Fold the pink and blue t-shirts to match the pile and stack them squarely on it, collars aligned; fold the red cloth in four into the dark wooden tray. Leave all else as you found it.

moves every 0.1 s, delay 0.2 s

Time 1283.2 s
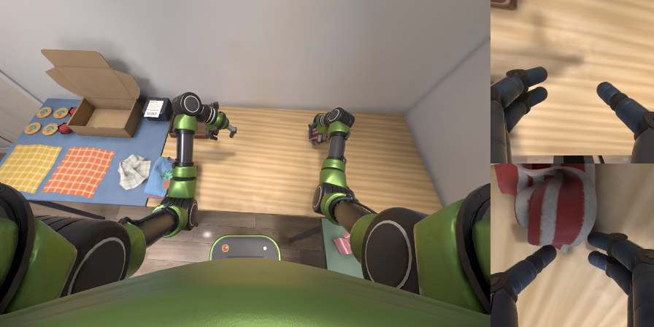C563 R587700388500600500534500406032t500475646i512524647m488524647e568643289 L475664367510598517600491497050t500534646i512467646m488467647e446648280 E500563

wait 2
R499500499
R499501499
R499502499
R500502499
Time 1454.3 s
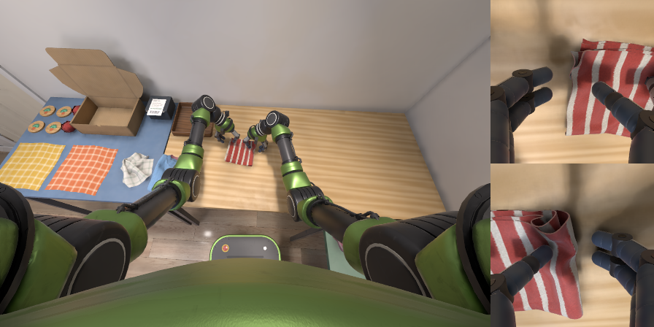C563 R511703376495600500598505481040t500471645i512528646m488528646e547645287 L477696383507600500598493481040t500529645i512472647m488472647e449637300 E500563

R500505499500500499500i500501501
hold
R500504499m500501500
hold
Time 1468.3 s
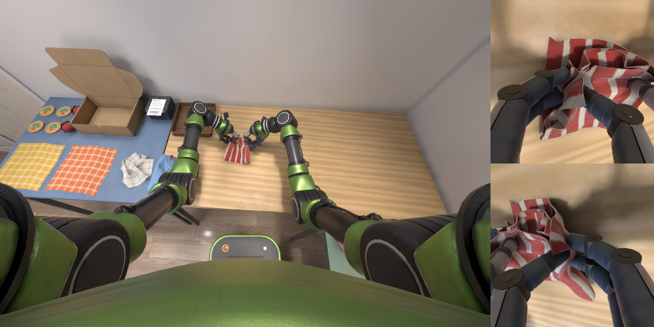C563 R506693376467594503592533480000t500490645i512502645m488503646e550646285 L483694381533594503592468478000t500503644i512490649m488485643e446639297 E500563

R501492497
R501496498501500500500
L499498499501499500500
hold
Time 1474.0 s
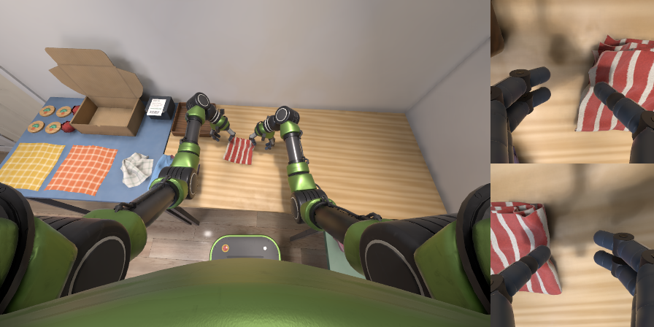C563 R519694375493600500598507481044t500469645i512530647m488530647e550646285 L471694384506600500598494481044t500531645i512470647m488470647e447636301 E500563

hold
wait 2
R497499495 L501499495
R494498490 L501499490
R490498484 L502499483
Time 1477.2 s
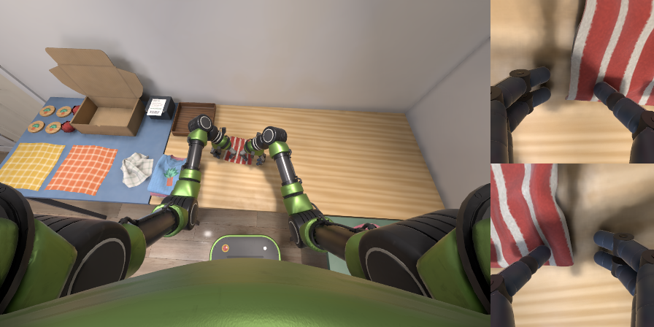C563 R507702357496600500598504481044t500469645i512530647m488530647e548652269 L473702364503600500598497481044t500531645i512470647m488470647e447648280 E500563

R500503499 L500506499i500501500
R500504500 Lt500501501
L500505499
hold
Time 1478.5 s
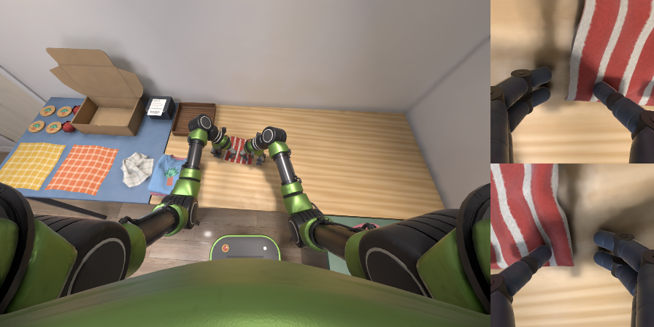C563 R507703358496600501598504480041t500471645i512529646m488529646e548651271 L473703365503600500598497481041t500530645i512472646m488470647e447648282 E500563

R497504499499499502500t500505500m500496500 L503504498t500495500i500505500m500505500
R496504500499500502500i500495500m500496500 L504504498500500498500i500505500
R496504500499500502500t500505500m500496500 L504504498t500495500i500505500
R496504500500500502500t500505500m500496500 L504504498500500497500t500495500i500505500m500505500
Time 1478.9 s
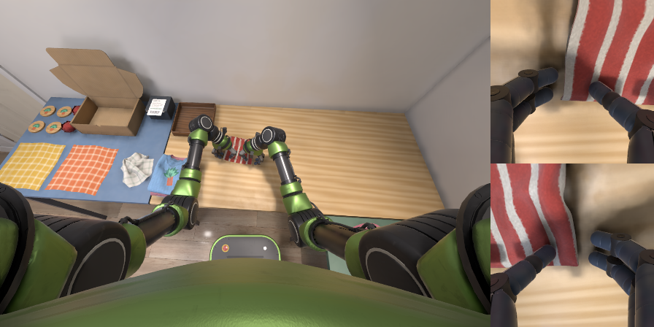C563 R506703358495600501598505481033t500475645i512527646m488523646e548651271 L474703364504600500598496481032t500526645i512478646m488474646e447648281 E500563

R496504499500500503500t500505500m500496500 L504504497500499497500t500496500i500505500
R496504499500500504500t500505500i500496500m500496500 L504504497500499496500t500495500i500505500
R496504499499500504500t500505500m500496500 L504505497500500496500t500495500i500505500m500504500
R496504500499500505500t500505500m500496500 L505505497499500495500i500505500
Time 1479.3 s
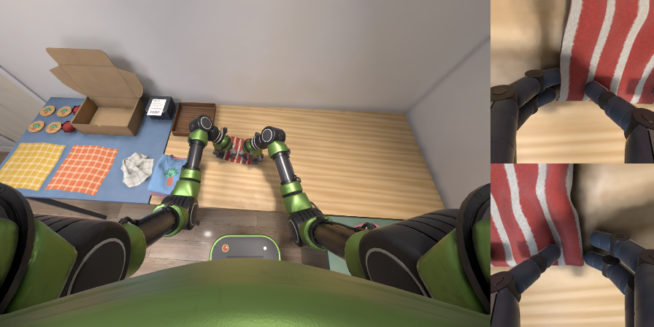C563 R505703358493600501598507481025t500480645i512526646m488519646e548651271 L475702364507600501598493481024t500521645i512484646m488476646e447648281 E500563

R496504500499500505500t500505500i500501501m500496500 L505505497499500494500t500495500i500505500m500504501
R496504500499500507500t500505500i500502501m500496500 L505505498500500492500t500495500i500505500
R496505499500500508500t500505500m500496500 L504505498500500490500t500495500i500505500
R497505499500500510500t500505500i500501501m500496500 L504505498500500488500t500495500i500505500m500503501
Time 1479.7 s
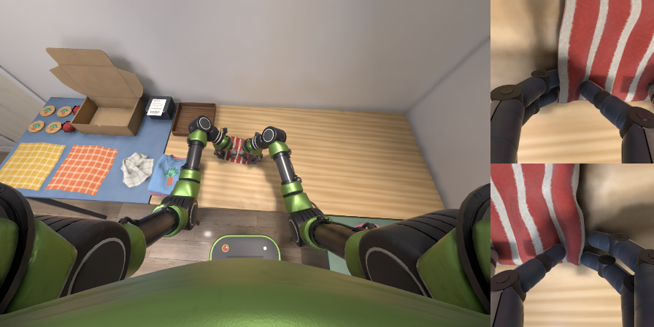C563 R504703358489599501598511481018t500485645i512525646m488515646e548651271 L477703364511599500598489481015t500516645i512489647m488479645e447648281 E500563

R497505499499500510500t500505500i500501501m500495500 L503505497500500489500t500495500i500506499
R498505499t500505500i500501501m500495500 L502505498500500492500t500495500i500507499m500502501
Rt500505500i500502502m500495500 Lt500494499i500507499m500502501
R499505499499499502500t500506500i500502502m500494500 L501506498t500498499i500502499m500501502
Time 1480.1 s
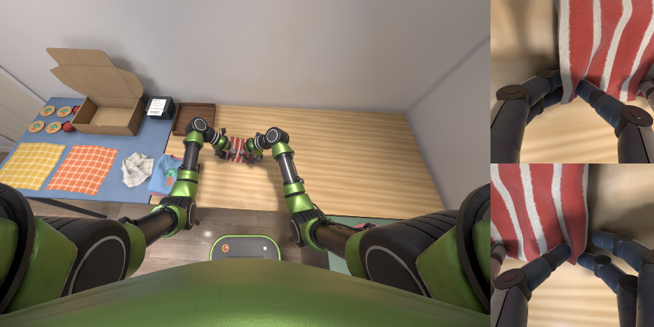C563 R503702359480598501596520481012t500491646i512528645m488511647e549652271 L478702364522598500596478481007t500512646i512491647m488483645e445648281 E500563

Rt500506500i500502502m500494500 Lm500501502
Rm500493499 Lm500501502
Rt500503499m500496499 Lm500501502
Rt500514493i500493500m500487494 Lt500499500m500501502
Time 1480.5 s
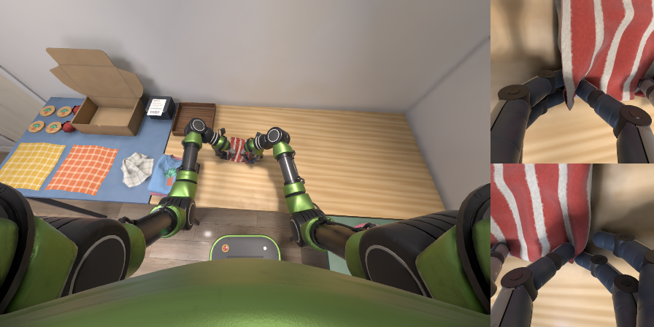C563 R503702359479598501596521481008t500494647i512529645m488509649e549651271 L478703364524597501595476481004t500511646i512493647m488487645e445648281 E500563

Rt500525485i500484497m500478489 Lm500502502
Rt500531478i500477494m500472484
R500503499 Lm500502501
R500503498500500501500m500470485 Lm500502501
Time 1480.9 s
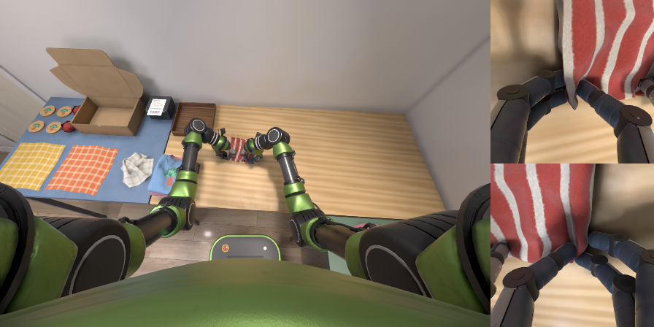C563 R502702359479598500596521481001t500497646i512521644m488509648e549651271 L478703363525597500595476481003t500512646i512493647m488491645e445648280 E500563

Rt500529480i500490497m500470485 Lm500503501
hold
Lm500503501
Lm500503501
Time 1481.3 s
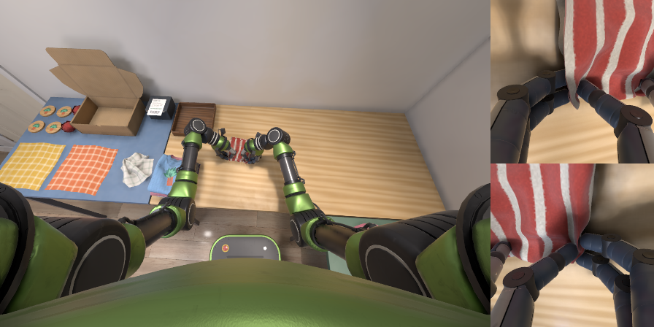C563 R502702358478597500596522481000t500498645i512516643m488510648e549651270 L478703363525597500595476481002t500512646i512493647m488493646e445648280 E500563

Lm500504501
Lm500504501
Lm500504500
Lt500487495i500508497m500506497
R501502499 L502503498t500476487i500516492m500514492
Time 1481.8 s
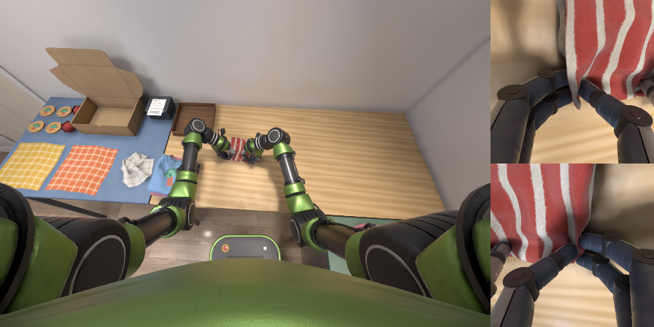C563 R502702358478597500596522481000t500498645i512516643m488510648e549652270 L478703363525597500595476481001t500513647i512493647m488497646e445648280 E500563

R503500499500500501500 L503501498499499500500t500468480i500523487m500521487
R505496498500499502500 L503497498
R506492498500499503500 L504492499499498499500
R506487499500499504500 L503487499i500519489
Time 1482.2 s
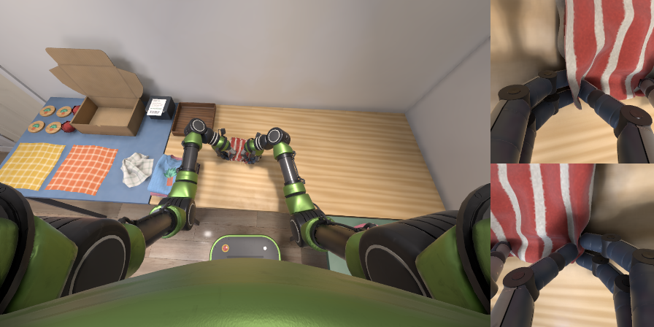C563 R502702358477597500596522481000t500498645i512516643m488510648e549652270 L478703363525597500595476481000t500510645i512495646m488497646e445648280 E500563

R504485499 L502484500t500472483
R503484500 L501483500500500499500
R501483501500500501500 L500482501500500499500
R501484501 L500484501
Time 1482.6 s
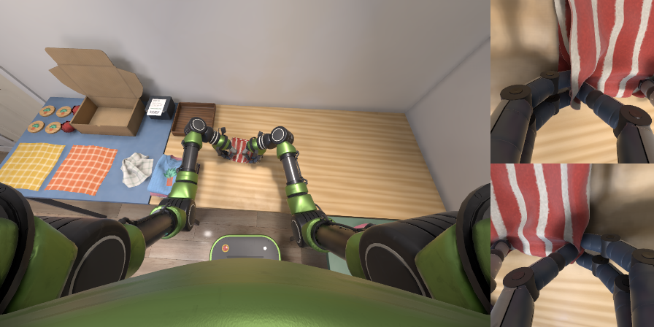C563 R504699358474596500595526482000t500498645i512516643m488510648e550652269 L479700362526597500595475483000t500508644i512497645m488498645e445649279 E500563

R500486502500500501500 L499486502500500499500
R500489501 L500490501500500499500
hold
L500497500
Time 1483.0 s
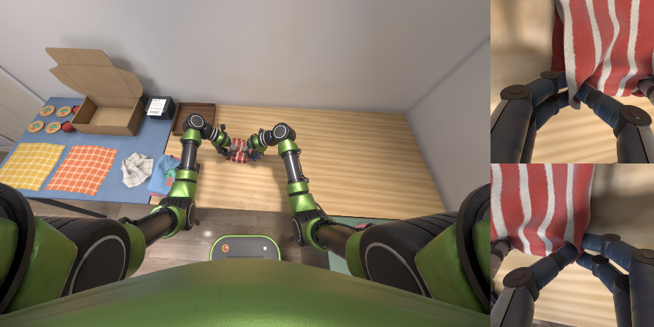C563 R504694358473596500595527482000t500498645i512516643m488510648e550651270 L480695363527596500595474483000t500508644i512497645m488498645e445648279 E500563

hold
hold
hold
hold
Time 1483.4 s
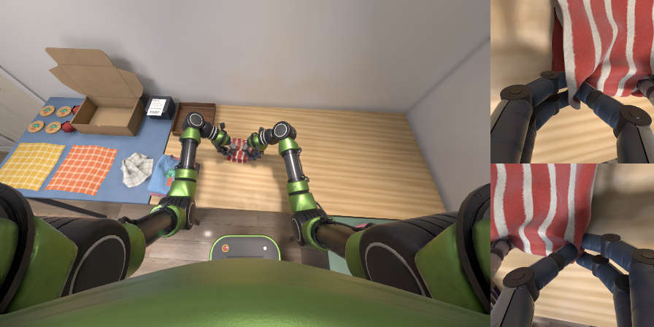C563 R504693359472596500595527482000t500498645i512516643m488510648e550651270 L479693363527596500595473483000t500508644i512497645m488498645e445648280 E500563

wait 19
R501502497 L500502496
R501505494 L500504493500499500500
R502509490501499500500 L500508488
R502512486501498500500 L501510484500498500500
R503512483 L501510481500498500500
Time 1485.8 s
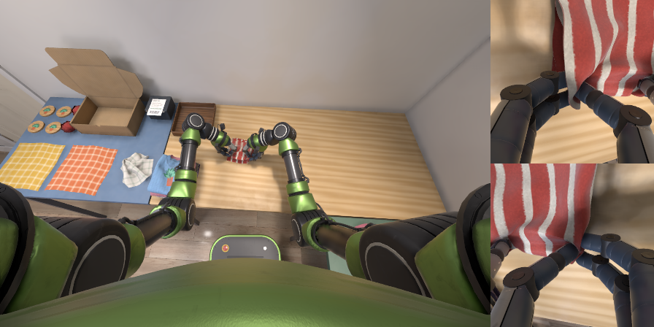C563 R504694358472596500595527482000t500498645i512516643m488510648e550651270 L480694362528596500595473483000t500508644i512497645m488498645e445648279 E500563

R503509482501497500500 L502509480500497500500
R504506482501497500500 L502506480499497500500
R504505482501496500500 L503505478499496500500
R504503481501496500500 L503503477499496500500
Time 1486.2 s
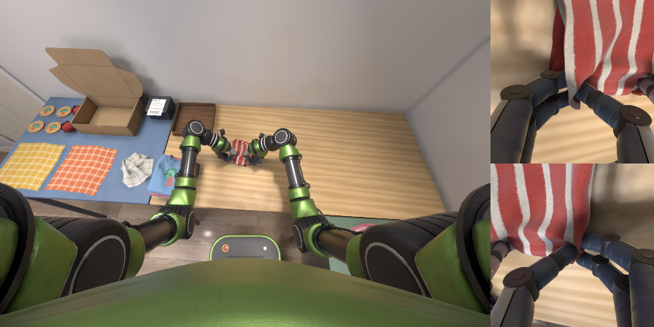C563 R505697353472596500595527485000t500498645i512516643m488510648e551653266 L480697357528596500595473486000t500508644i512497645m488498645e445650274 E500563

R504502481501496500500 L503502477499495500500
R504501481501496500500 L503501477499496500500
R504501480501496500500 L503501477499496500500
R504501480501496500500 L503501477499497500500
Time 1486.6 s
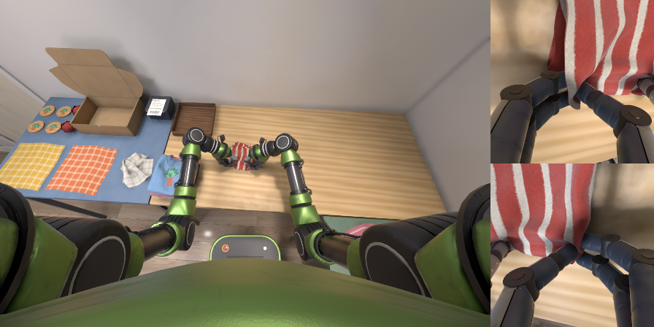C563 R506699347472596500596528490000t500498645i512516643m488510648e552654261 L481699350528596500596473490000t500508644i512497645m488498645e445652266 E500563

R504501480 L503501477499497500500
R503500480501498499500 L503500477499497500500
R503500479501498499500 L503499477
R503500478501497500500 L502500477499498500500
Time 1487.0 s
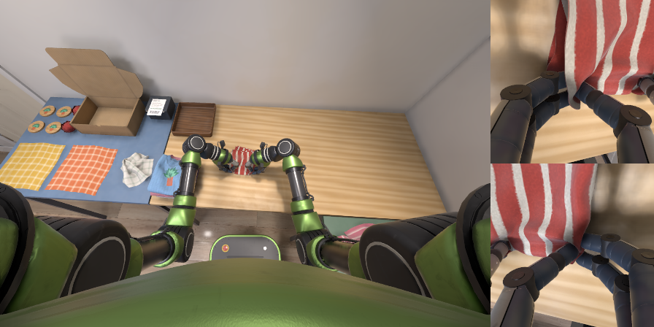C563 R507699341472596500596528494000t500498645i512516643m488510648e553654255 L482699343528596500596473494000t500508644i512497645m488498645e445654258 E500563

R502500479 L502500477499498500500
R502500482500498500500 L502500480
R501500486 L501499484
R501500491 L501500490500499500500
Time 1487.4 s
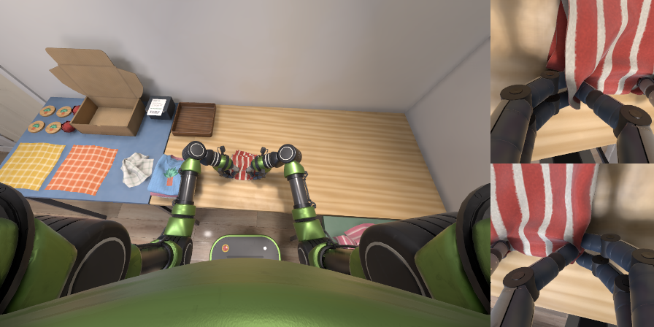C563 R508699335472596501596528496000t500498645i512516643m488510648e554655249 L483699336527596500596473497000t500508644i512497645m488498645e444655251 E500563

hold
L500500498
hold
hold
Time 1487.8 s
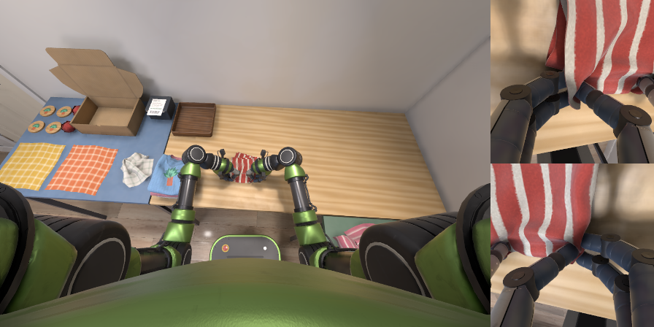C563 R508699332473596500596527497000t500498645i512516643m488510648e554655247 L483699333528596500596473498000t500508644i512497645m488498645e444655247 E500563

hold
R500499500 L500499500 B499500500
R500499501 L500499502 B497500500
R500499503 L500499504 B496500500
R501499505 L500499505 B495500500
R501499507 L500499507 B493500500
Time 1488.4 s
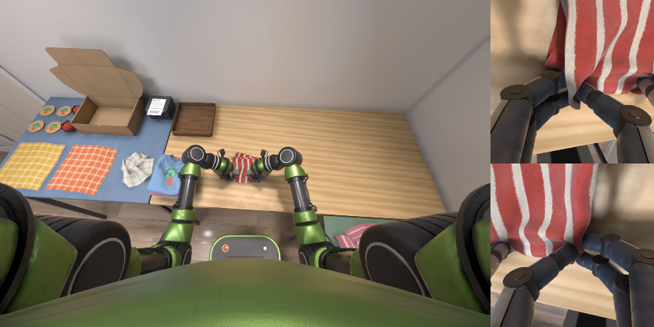C563 R508699332473596500596527497000t500498645i512516643m488510648e554655247 L483699333528596500596472498000t500508644i512497645m488498645e444655247 E500563

R501499509 L500499509 B492500500
R500499510 L500499510 B491500500
R500499511 L499499511 B490500500
R500500513 L499500513 B488500500
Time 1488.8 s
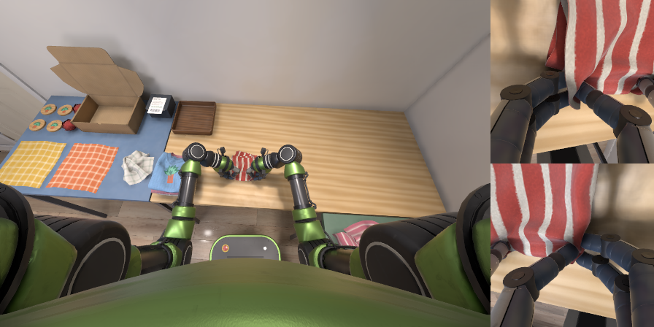C563 R508699335473596500596527497000t500498645i512516643m488510648e554655249 L483699336528596500596472498000t500508644i512497645m488498645e444655250 E500563

R500499514 L499499514 B487500500
R500499516 L500500515 B486500500
R500499517 L500499517 B486500500
R501500518 L500499518 B485500500
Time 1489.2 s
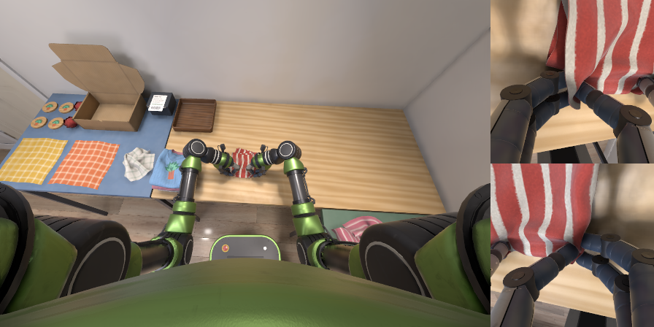C563 R508699339473596500596527497000t500498645i512516643m488510648e553655253 L483699340528596500596472498000t500508644i512497645m488498645e445654254 E500563

R501500519 L500499519 B484500500
R501499520 L500499520 B483500500
R500499520 L500499520 B483500500
R500499520 L500499520 B483500500
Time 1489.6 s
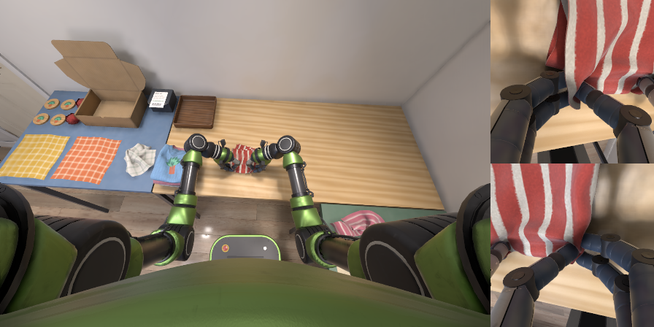C563 R508699345472596500596527497000t500498645i512516643m488510648e553654259 L483699346528596500596472498000t500508644i512497645m488498645e445654260 E500563

R500499521 L500499521 B482500500
R500499522 L500499522 B482500500
R500499522 L499499522 B482500500
R500499521 L499499521 B482500500
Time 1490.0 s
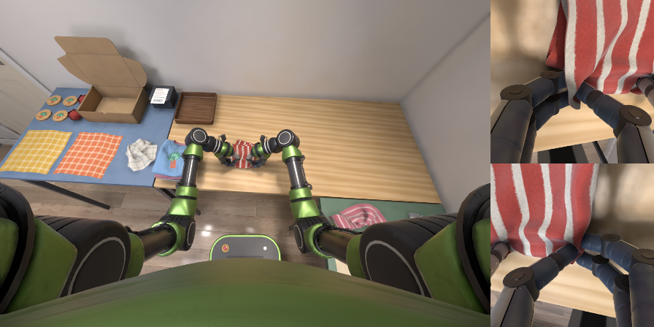C563 R508699352473596500596527497000t500498645i512516643m488510648e552653266 L483699353528596500596472498000t500508644i512497645m488498645e445652267 E500563

R501499521 L500499521 B482500500
R501499521 L500499521 B483500500
R501499521 L500499521 B483500500
R500499521 L500499521 B483500500
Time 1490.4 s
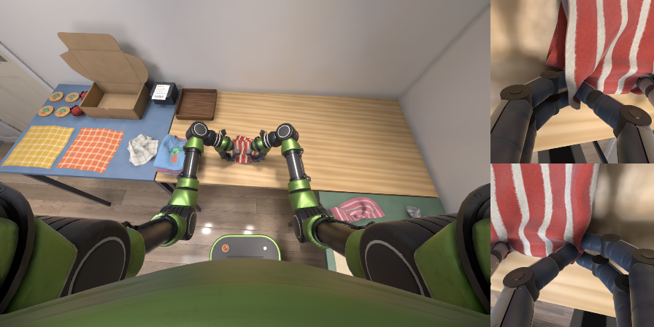C563 R508699360473596500596527497000t500498645i512516643m488510648e551651273 L483699360528596500596472498000t500508644i512497645m488498645e446651274 E500563

R500499519 L500499520 B484500500
R500499518 L500499518 B485500500
R500499518 L500499517 B485500500
R501499517 L500499517 B486500500
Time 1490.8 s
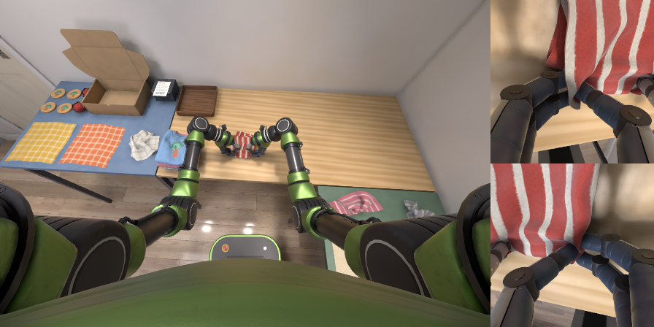C563 R508699366473596500596527497000t500498645i512516643m488510648e551649280 L483699367528596500596472498000t500508644i512497645m488498645e446648281 E500563

R501499515 L500499515 B487500500
R501499514 L500499514 B488500500
R500499513 L500499513 B489500500
R500499512 L499499512 B491500500
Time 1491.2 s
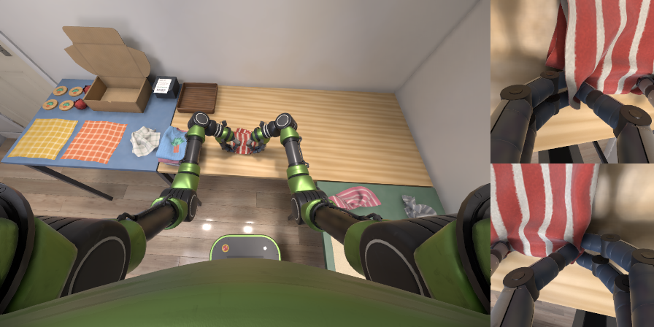C563 R508699372473596500596527497000t500498645i512516643m488510648e550646285 L483699373528596500596472498000t500508644i512497645m488498645e446645287 E500563

R500499510 L499499510 B492500500
R500499509 L499500509 B493500500
R500499507 L500499507 B494500500
R500499505 L500499505 B496500500
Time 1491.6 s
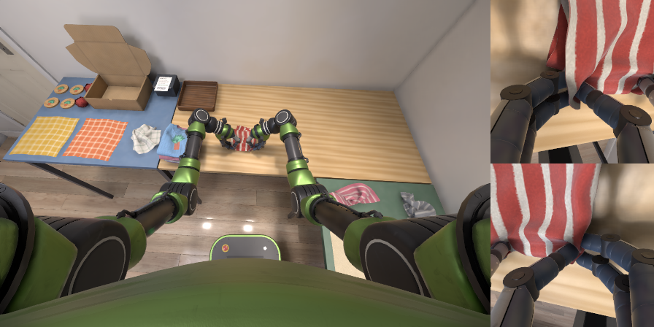C563 R508699376473596500596527497000t500498645i512516643m488510648e550644289 L483699377528596500596472498000t500508644i512497645m488498645e446643290 E500563

R501499503 L500499503 B497500500
R501499502
hold
hold
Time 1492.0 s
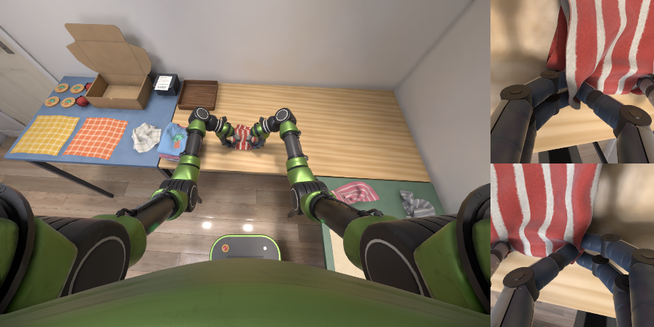C563 R508699378473596500596527497000t500498645i512516643m488510648e550643291 L483699379528596500596472498000t500508644i512497645m488498645e446642292 E500563

hold
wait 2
R503499497500501500500 L503499498500501500500
R506499495499502500500 L506499498501502500500
R511499491499504500500 L511499496501504500500
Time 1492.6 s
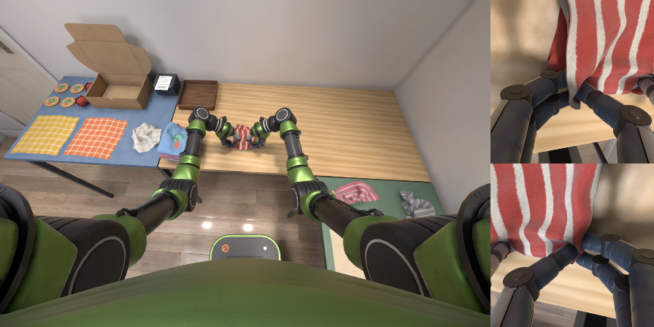C563 R508699378473596500596527497000t500498645i512516643m488510648e550643291 L483699379528596500596472498000t500508644i512497645m488498645e446642292 E500563

R514499488499505500500 L514499495502506500500
R516499486498506500500 L516499493502507500500
R517499485498507500500 L517498492502507500500
R517499485498507500500 L517499491502507500500
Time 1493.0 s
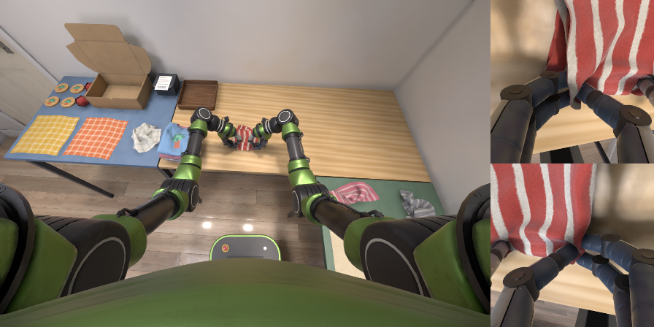C563 R511699376472596500596527493000t500498645i512516643m488510648e551644288 L486699378528596500596472494000t500508644i512497645m488498645e447642292 E500563

R516500484499506500500 L516499490502506500500
R515499484499504500500 L515499489501505500500
R515500484 L515499488
R516499484499502500500 L515499487500502500500
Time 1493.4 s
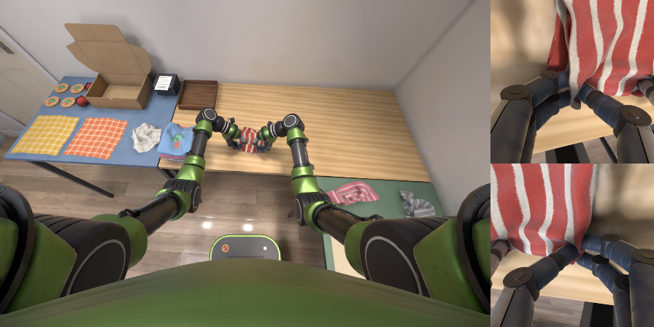C563 R516699372472596500595528486000t500498645i512516643m488510648e553647282 L491699376528596500595473486000t500508644i512497645m488498645e449642292 E500563

R515499483 L515500486
R515499482 L515500484501501500500
R514500482500501500500 L514499484501501500500
R514499482500501500500 L514499482
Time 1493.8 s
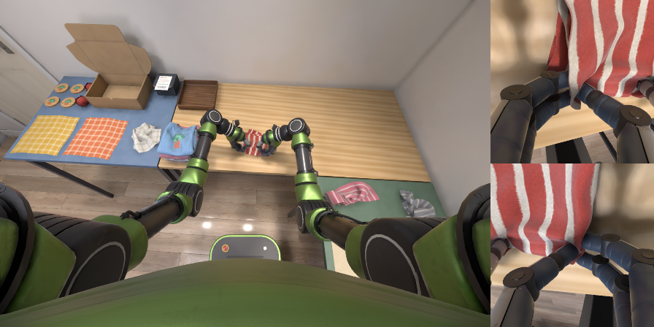C563 R521699367472596500595528483000t500498645i512516643m488510648e554649277 L496699372527596500595473483000t500508644i512497645m488498645e451643289 E500563

R514500483 L513499482500501500500
R512499485499501499500 L511499484500501500500
R509500488 L508500486500501500500
R505499492 L505499491
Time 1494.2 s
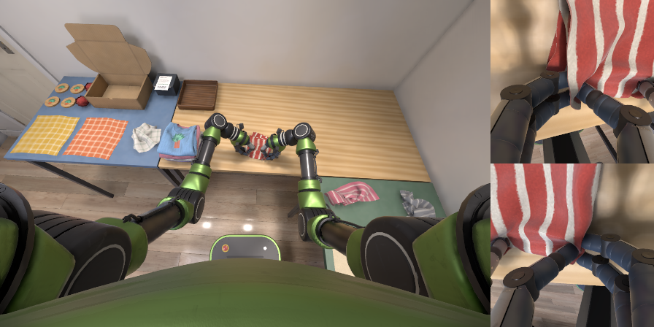C563 R526699361472596500594528482000t500498645i512516643m488510648e555651271 L501699367527596500595473482000t500508644i512497645m488498645e452646285 E500563

hold
hold
hold
R503500499 L502499499
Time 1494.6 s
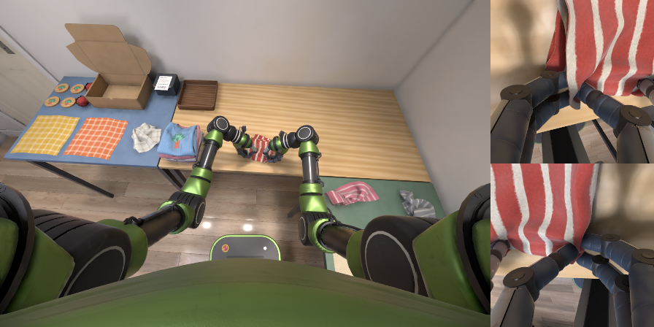C563 R528699359473596500594527481000t500498645i512516643m488510648e555652269 L503699364527596500594473481000t500508644i512497645m488498645e452647282 E500563

R506500499501499500500 L505499500
R510499499501497500500 L509499500
R513499499502495500500 L512499500
R515499500502494500500 L514500500
R516500500502494500500 L516500500
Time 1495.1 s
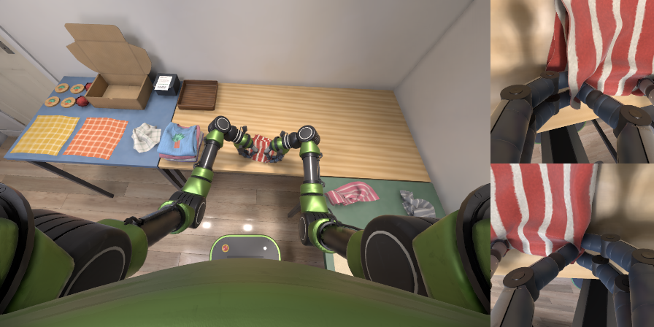C563 R529699358473596500595527482000t500498645i512516643m488510648e556652269 L505699364527596500594473481000t500508644i512497645m488498645e453647283 E500563

R516499500502494500500 L516499500
R516499500501494500500 L516499500
R516499500501494500500 L515499500
R516499500501495500500 L515499500
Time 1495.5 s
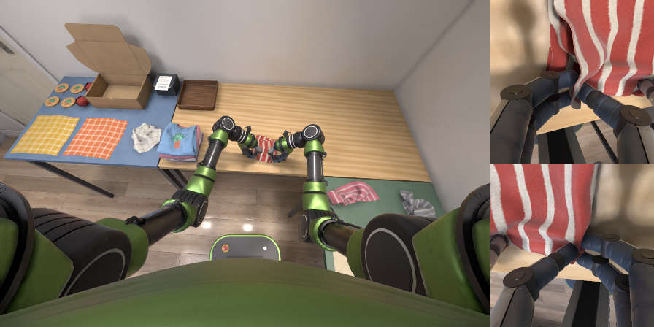C563 R534699359472596500596528489000t500498645i512516643m488510648e557651270 L509699364527596500594473481000t500508644i512497645m488498645e455646284 E500563

R514499500502496500500 L512499500
R511500499501496500500 L510499500501501499500
hold
R503499499
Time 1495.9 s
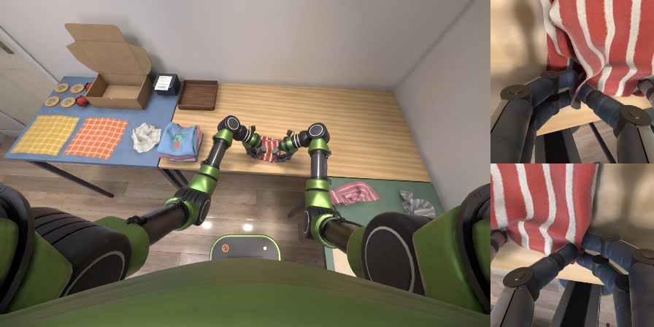C563 R539699359472596500596528495000t500498645i512516643m488510648e558651272 L514699364527596500594473481000t500508644i512497645m488498645e456645285 E500563

L500499499500500500500
hold
R500499499
hold
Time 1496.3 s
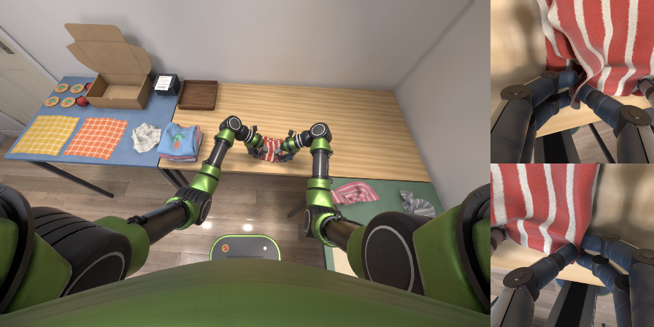C563 R541699359472596500596528498000t500498645i512516643m488510648e559651273 L516699364528596500594473480000t500508644i512497645m488498645e457645285 E500563

R501499498 L500499498
R502499496 L502499496
R505499492 L505499492
R508499488500501499500 L508499488
R510500485 L510499485500499500500
R511500484 L511499484
